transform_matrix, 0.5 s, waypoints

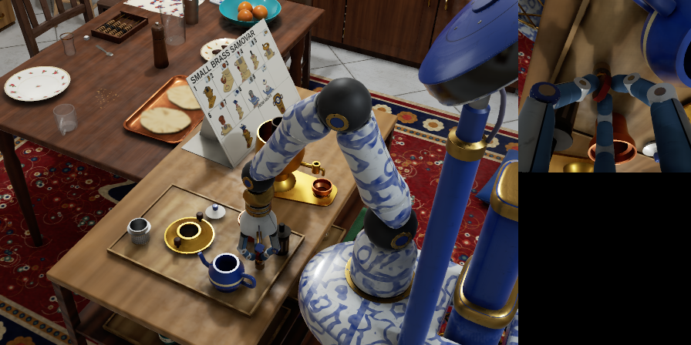R 352 46 55, 0 0 -100, 100 0 0, 14, tips 0 -15 147, 13 8 146, -12 8 146. Base. Camera -138 959 1209, 36 -67 -65, -88 -48 0
matrix: -0.004 1.000 -0.002 0.352 1.000 0.004 0.000 0.046 0.000 -0.002 -1.000 0.055; gripper: 0.014; thumb: 0.000 -0.015 0.147; index: 0.013 0.008 0.146; middle: -0.012 0.008 0.146
base: 0.000 0.000 0.000

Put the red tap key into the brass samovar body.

matrix: -0.004 1.000 -0.002 0.352 1.000 0.004 0.000 0.047 0.000 -0.002 -1.000 0.063; gripper: 0.000; thumb: 0.000 -0.003 0.141; index: 0.001 0.000 0.140; middle: 0.000 -0.001 0.139
